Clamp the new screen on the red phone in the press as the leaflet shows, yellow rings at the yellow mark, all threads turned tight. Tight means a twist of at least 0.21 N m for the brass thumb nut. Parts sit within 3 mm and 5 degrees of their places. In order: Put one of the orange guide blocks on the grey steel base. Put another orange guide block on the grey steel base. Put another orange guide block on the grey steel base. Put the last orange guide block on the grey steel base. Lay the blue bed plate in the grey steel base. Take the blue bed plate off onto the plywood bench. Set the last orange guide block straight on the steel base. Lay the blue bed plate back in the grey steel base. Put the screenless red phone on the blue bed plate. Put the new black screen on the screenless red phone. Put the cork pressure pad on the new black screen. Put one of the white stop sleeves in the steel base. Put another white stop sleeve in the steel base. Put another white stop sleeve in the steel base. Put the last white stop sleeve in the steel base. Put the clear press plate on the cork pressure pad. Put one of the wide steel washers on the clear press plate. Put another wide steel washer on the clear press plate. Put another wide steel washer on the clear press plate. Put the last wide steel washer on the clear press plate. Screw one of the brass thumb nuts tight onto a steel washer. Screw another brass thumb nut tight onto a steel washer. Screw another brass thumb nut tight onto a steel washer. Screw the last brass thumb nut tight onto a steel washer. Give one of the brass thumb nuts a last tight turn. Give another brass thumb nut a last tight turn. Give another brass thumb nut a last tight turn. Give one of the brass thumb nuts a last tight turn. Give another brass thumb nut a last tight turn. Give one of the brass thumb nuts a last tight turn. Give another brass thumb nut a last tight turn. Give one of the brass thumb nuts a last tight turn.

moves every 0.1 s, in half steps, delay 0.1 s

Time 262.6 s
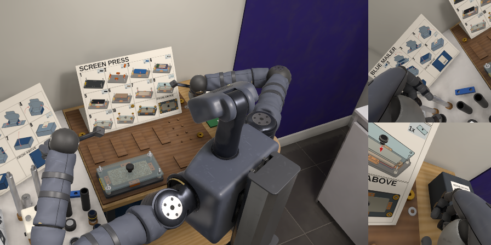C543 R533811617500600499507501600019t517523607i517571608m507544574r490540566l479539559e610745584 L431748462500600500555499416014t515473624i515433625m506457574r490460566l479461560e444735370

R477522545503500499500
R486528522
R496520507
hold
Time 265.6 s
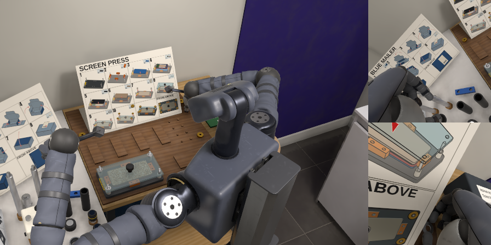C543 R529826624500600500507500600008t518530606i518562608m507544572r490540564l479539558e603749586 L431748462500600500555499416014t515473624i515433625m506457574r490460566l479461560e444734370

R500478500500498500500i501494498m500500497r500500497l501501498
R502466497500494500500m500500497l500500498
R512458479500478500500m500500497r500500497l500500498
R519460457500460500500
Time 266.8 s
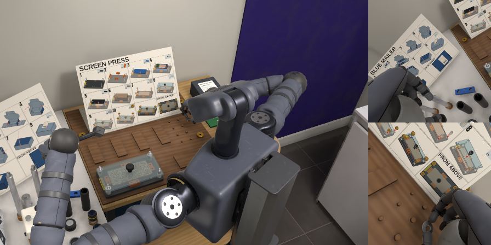C543 R528815586500600501424499565008t518530607i518561608m507545564r490541558l478541552e626746576 L431748462501600500555499416014t515473624i515433625m506457574r490460566l479461560e444734370

R462492405497436501500
R462492405499434502500e472496517
R464492406500434500500e461490522
R463492408500436500500
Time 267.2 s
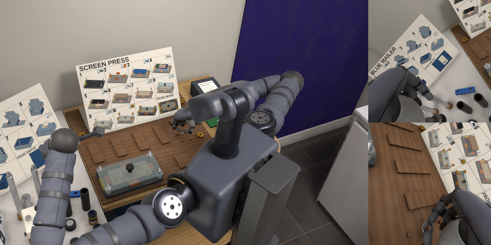C543 R521813566500600501402499521008t518530607i518561608m507545564r490541558l478541552e620745580 L431748462500600500555499416014t515473624i515433625m506457574r490460566l479461560e444735370

R464494406498436499500
R464492406498436499500
R463492408499436502500
R462492405499436502500
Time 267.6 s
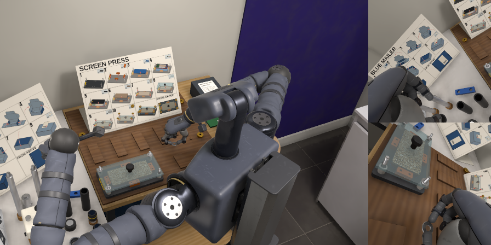C543 R513811546500600501404500474008t518530607i518561608m507545564r490541558l478541552e605744586 L431748462500600500555499416014t515473624i515433625m506457574r490460566l479461560e444735370

R464492406498436499500e395488521
R465492409498436499500e387484514 Le503496499
R468492418500442500500
R474494432500452500500
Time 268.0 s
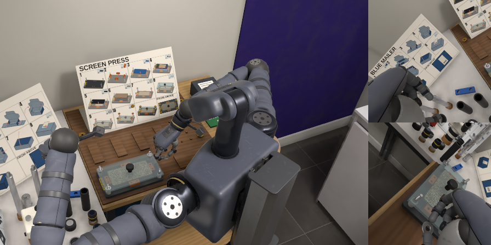C543 R505810526500600500426500432008t518530607i518561608m507545564r490541558l478541552e581742589 L431748462500600499555499416014t515473624i515433625m506457574r490460566l479461560e444734370

R480494451499466502500
R489498466499478502500
R494498484500488500500
R499500494
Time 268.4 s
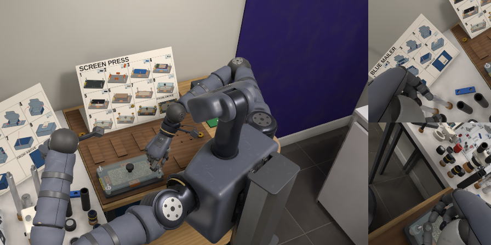C543 R501809516500600500444500417008t518530607i518561608m507545564r490541558l478541552e571742588 L431748462500600500555499416014t515473624i515433625m506457574r490460566l479461560e444734370

hold
hold
R502506501501500506500
R503512499502500508500
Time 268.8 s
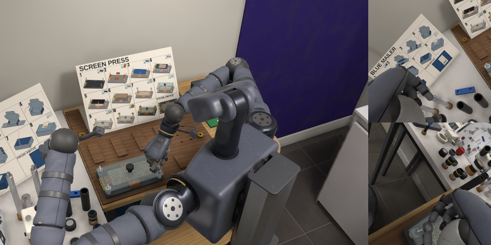C543 R501809516499600501445500417008t518530607i518561608m507545564r490541558l478541552e571742588 L431748462500600500555499416014t515473624i515433625m506457574r490460566l479461560e444734370

R503512499
hold
R498502503502500501500
R498502503
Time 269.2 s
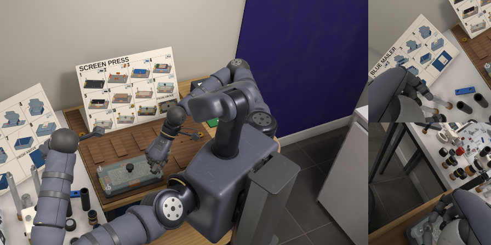C543 R502811516496600501445499417008t518530607i518561608m507545564r490541558l478541552e572743588 L431748462500600500555499416014t515473624i515433625m506457574r490460566l479461560e444734370

R498502499
Rt499503498r500501499
R501500498
R504500498
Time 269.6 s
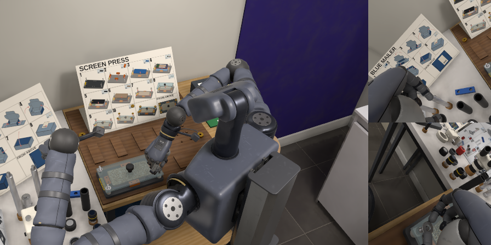C543 R501811516496600502445499417008t518530607i518561608m507545564r490542557l478541552e572744588 L431748462500600500555499416014t515473624i515433625m506457574r490460566l479461560e444734370

R503502499
R502502501
R501502503
R500502500
